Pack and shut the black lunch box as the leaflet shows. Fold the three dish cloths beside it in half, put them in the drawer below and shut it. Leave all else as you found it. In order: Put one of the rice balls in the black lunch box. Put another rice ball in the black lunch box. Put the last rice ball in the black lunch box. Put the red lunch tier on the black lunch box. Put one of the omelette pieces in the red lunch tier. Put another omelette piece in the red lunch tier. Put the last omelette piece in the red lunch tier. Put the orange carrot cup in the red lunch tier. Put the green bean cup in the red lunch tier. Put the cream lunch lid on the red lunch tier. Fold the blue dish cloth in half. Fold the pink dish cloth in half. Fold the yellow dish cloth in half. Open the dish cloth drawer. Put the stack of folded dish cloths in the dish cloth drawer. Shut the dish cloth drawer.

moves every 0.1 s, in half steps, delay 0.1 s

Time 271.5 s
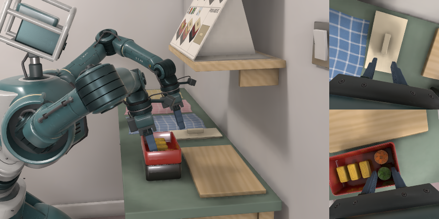C515 R491610535525597504513500401040e468546459 L513614623525597503513500401039e445542669

R500478500
R500470500
R500466500
R497462496e485484499
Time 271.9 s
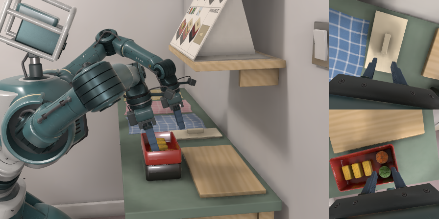C515 R491604535525597504513500401040e467545458 L513614623525597503513500401039e445542669

R491458477499500504500
R481456457498498509500
R476462442498498511500
R472470436498498511500
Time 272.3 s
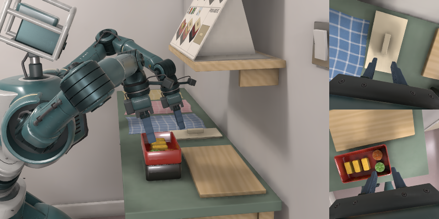C515 R488596529522598503514500401040e462544454 L513614623525597503513500401039e445541669

R471476437499498513500
R469480437499498513500
R467482437496498511500
R464484436496498511500
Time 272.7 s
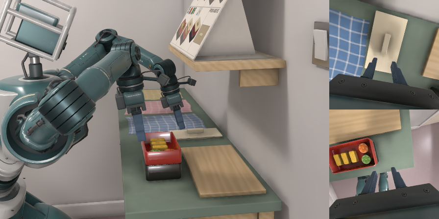C515 R482591515514599503515501401040e454552445 L513614623525597503513500401039e445541669

R464486434497498513500
R462490434499498513500
R463492438498498511500
R466494446498500511500
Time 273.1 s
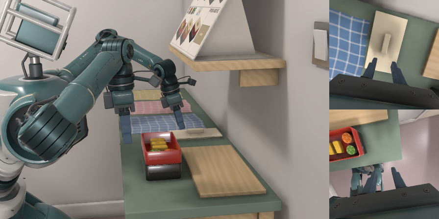C515 R474588501505600502517501401040e446561437 L513614623525597503513500401039e445541669

R475498460498500509500e475524487
R485498475e476508491
R490498482496498503500e476496493
R494500489e485494497
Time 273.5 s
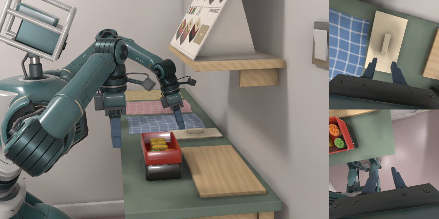C515 R470587494501600500517500401040e440567434 L513614623525597503513500401039e445542669

hold
hold
hold
L509502502
L518504507
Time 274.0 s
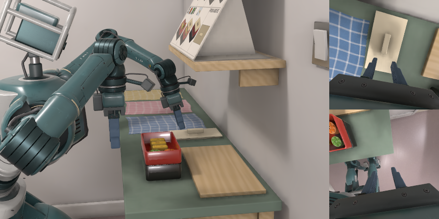C515 R469587493500600499517500402040e438567434 L513614623525597503513500401039e445541669

L528506508
L535508509502502498497
L535510509
L532512508500502498496
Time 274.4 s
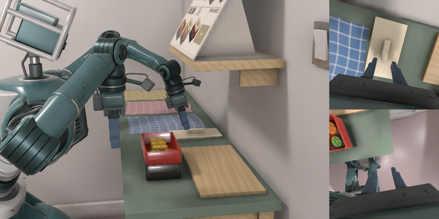C515 R469587493500600499517499402040e438567434 L519615625525597503513500401039e448543668

L526514505500500500500
L519516504
L513516503
L509514502500500500497
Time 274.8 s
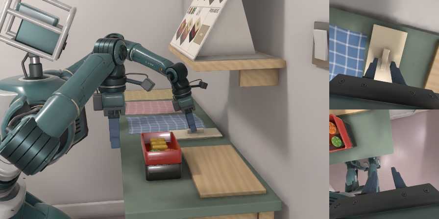C515 R469587493500600499517499402040e438567434 L524618626526597503512500401035e451546666

L506510501
L504508499
hold
L500504500
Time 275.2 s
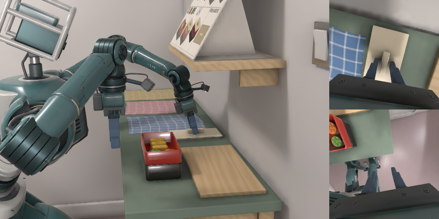C515 R469587493500600499517499402040e438567434 L526620626526597503512500401032e453547666

hold
hold
L500504500500500500492
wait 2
L500504502502500500492
hold
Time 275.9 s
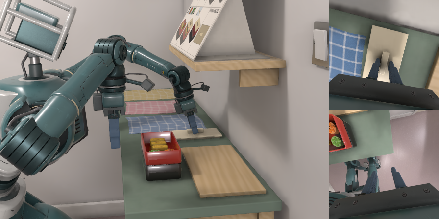C515 R469587493500600499517500402040e438567434 L526620626526597503512500401024e453547666

L500504502500500500493
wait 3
L500504500500500500494
hold
hold
L498498500
L498492500
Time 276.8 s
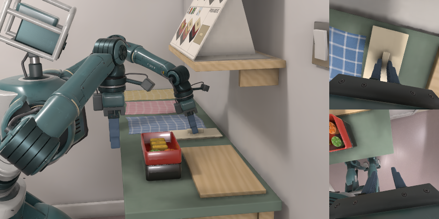C515 R469587493500600499517499402040e438567434 L526620626526596503512500401015e453547666

L494482499
L489476498500502500500
L477476497500508500500
L464476493500514500500
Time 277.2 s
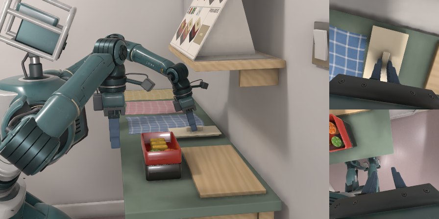C515 R469587493500600499517499402040e438567434 L524617626526596503512500401015e451546667

L447478489500516500500
L434478487500518502500
L428480486500518502500
L430480486500518500500
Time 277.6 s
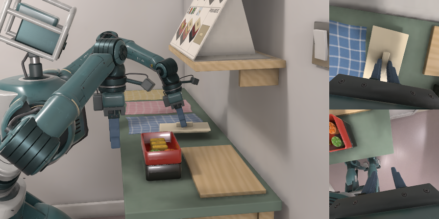C515 R469587493500600499517499402040e438567434 L514613624527596501501500400015e444543672

L440480486500522500500
L450478486498526502500
L456476485498530502500
L459474482500532500500
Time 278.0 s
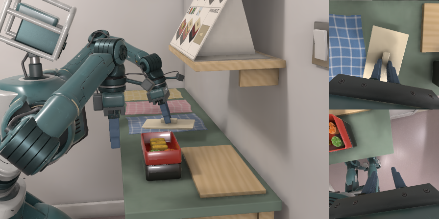C515 R469587493500600499517500402040e438567434 L501608621526596496484500401015e436543677

L463472477500532500500
L464474473500532502500
L470474472500532500500
L473476469500532500500
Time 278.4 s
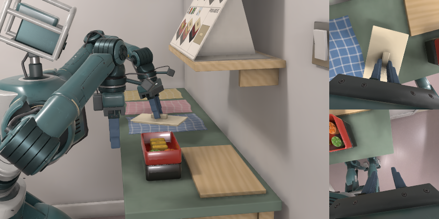C515 R469587493500600499517499402040e438567434 L492603616524597490461500408015e432543680

L475480468498532500500
L479484468498532500500
L484488464500532500500e510492488
L487490458500534500500e517488482
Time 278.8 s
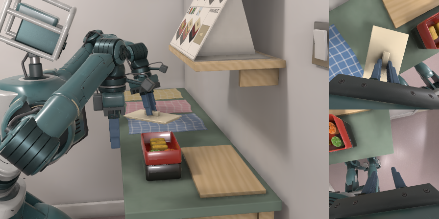C515 R469587493500600499517499402040e438567434 L487598610521596484441500419015e432543680

L492492451500534500500
L493494444500532500500
L495496438500532500500
L496494433498532500500
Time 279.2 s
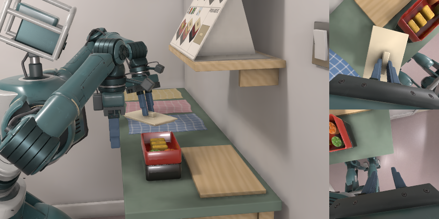C515 R469587493500600499517499402040e438567434 L485597600517597480423500436015e437540675

L498494431498532500500
L500496431500532500500e541490453
L504498432500532500500e542492448
L507498433498530500500e541498451
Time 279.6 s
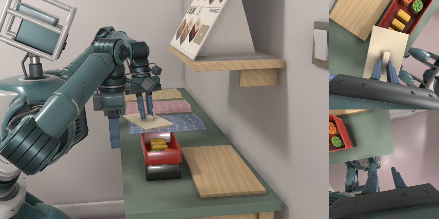C515 R469587493500600499517499402040e438567434 L484596585511597477410500457015e446539666

L509500437498524500500
L509500437500516500500
L509502437500512500500
L509502437500510500500
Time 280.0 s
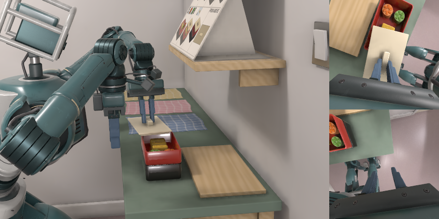C515 R469587493500600499517499402040e438567434 L486596571506597475404499473015e455538654

L511504436498510498500
L511504436498510498500
L510506441500510500500
L509504447500510500500
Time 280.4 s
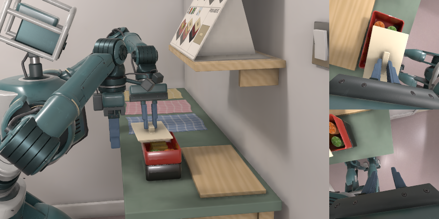C515 R469587493500600499517499402040e438567434 L488596557505596474402500481015e461539643

L508504458500508500500
L505502473
L503502485500502500500
hold
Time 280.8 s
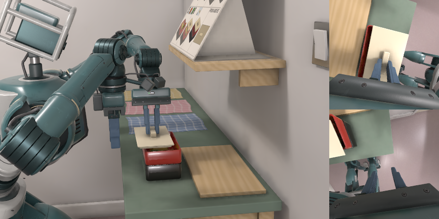C515 R469587493500600499517499402040e438567434 L490597548503597474401499486015e465540634

hold
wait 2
L502500502
L507500503500500498500
L511500504
